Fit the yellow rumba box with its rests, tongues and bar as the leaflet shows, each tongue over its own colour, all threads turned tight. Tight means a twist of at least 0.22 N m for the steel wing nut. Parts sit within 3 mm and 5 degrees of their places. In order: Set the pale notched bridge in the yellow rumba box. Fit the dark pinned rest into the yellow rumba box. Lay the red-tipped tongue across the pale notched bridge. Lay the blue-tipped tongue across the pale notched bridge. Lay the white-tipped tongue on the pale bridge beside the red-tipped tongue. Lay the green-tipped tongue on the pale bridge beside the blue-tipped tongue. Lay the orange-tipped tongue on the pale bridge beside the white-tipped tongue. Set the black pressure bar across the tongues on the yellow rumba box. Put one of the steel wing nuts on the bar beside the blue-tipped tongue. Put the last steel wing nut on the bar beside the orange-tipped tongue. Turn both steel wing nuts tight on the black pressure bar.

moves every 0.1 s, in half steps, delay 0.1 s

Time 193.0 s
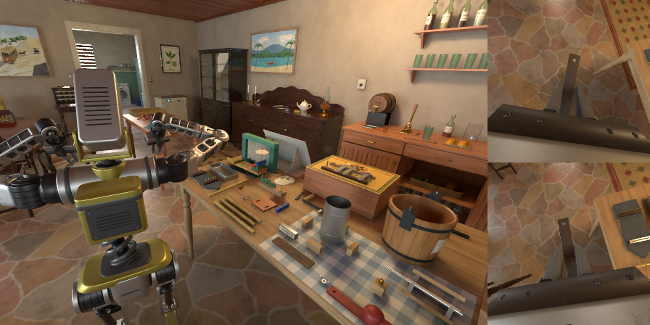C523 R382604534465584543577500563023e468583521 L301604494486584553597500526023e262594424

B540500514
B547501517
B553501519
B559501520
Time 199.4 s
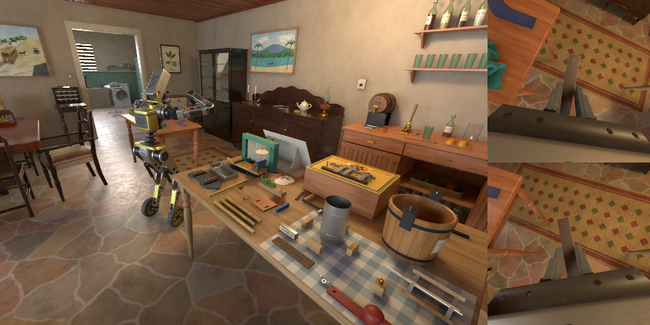C523 R391605824516584552596500472023e430583746 L313604869536584541576500435023e233594860

B566497457
B564498458
B562498459
B559498460
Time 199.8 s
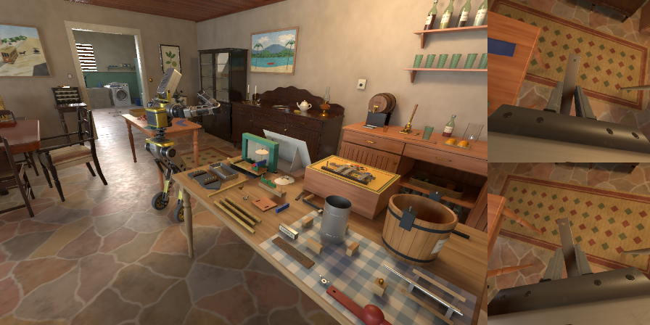C523 R415605836522584550591500459023e442583753 L343604890540584536567500426023e262594892

B557498462
B555498464
B552498466
B550498467
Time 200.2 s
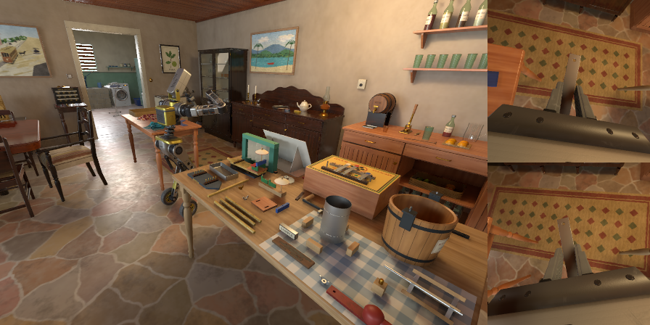C523 R436605843528584547586500450023e454583758 L370604905544584531558500419023e290594916

B547499469
B544499471
B541499473
B539499474
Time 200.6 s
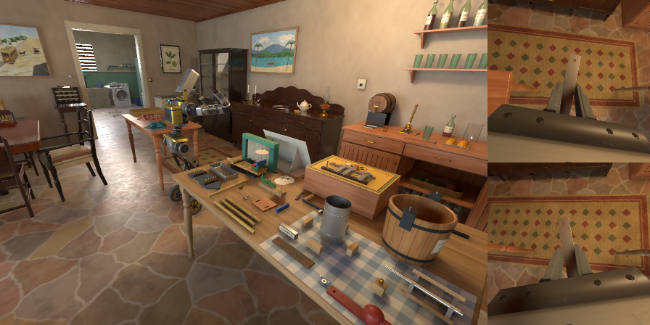C523 R454605848532584544581500442023e464583761 L394604915547584527551500414023e315594934

B536499476
B532500479
R498500500 B529500481
B526500483
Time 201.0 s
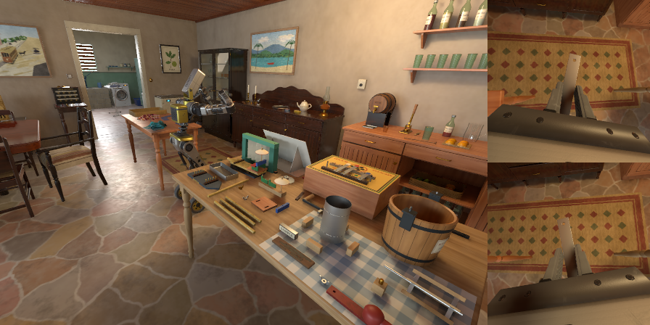C523 R467605850535584542577500437023e472583763 L412604921549584524545500411023e334594945

L498498500 B522499485
B519499488
R498498500 B516500490
B512500492
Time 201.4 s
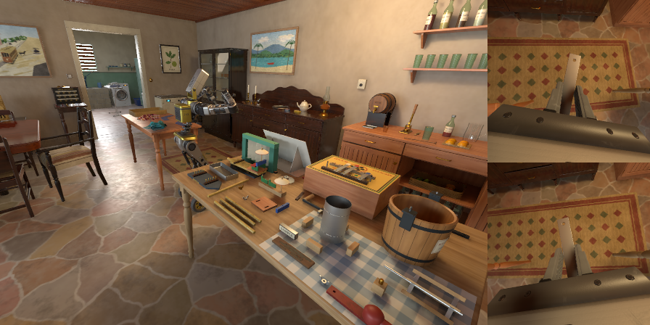C523 R475605851536584541575500434023e476583764 L422604924550584522541500409023e346594951

B508500494
B505500496
B503500498
B504500498
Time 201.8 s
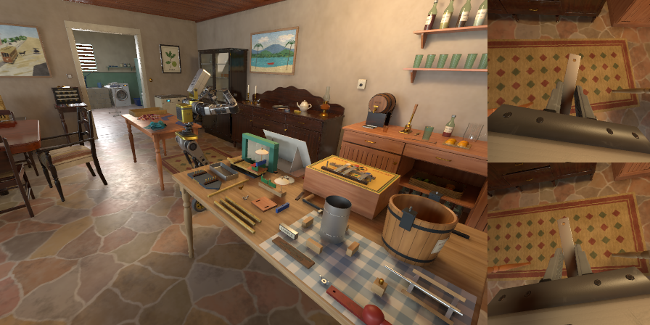C523 R477605851537584540574500433023e478583764 L426604925550584521540500408023e350594953

B509500495
B515500490
L502502502 B522500485
R502500500 B528500481
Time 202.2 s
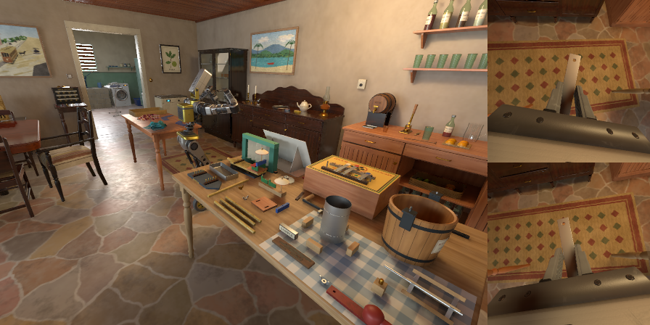C523 R482605851538584539572500431023e481583765 L433604927551584520538500407023e358594956

B534499478
B539499475
L502500500 B544499471
B549499468
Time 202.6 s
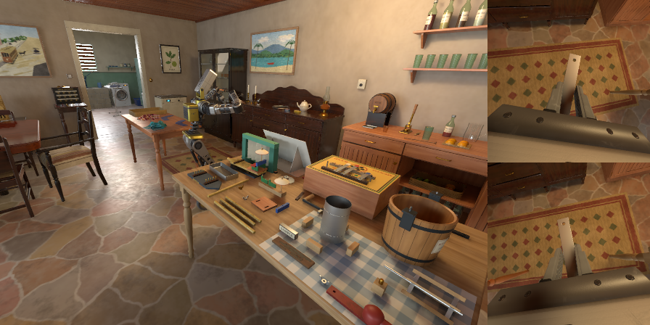C523 R498605851541584536567500425023e490583765 L454604931552584516530500405023e382594966

L502500500 B553498465
B557498462
R500500498 B561498460
B564497458
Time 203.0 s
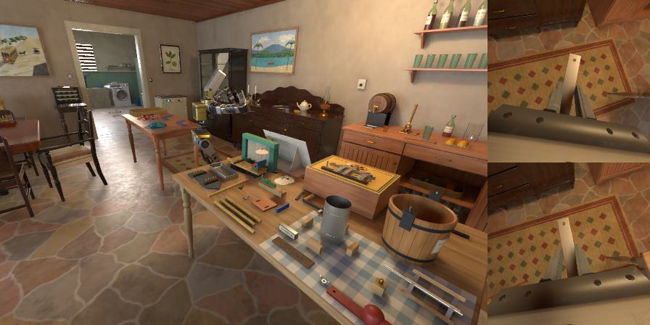C523 R521605850545584531558500418023e503583765 L487604933553584510519500402023e419594976

B567497456
B569497454
B571497453
B572497452
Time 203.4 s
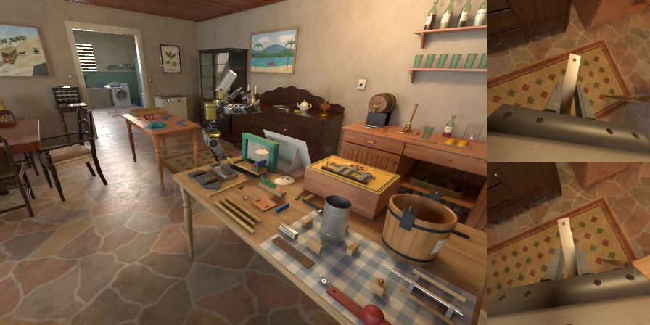C523 R548604844549584525546500411023e518583762 L526604931554584503506500400023e464594983

B573497451
B573497451
B572496452
B572496453
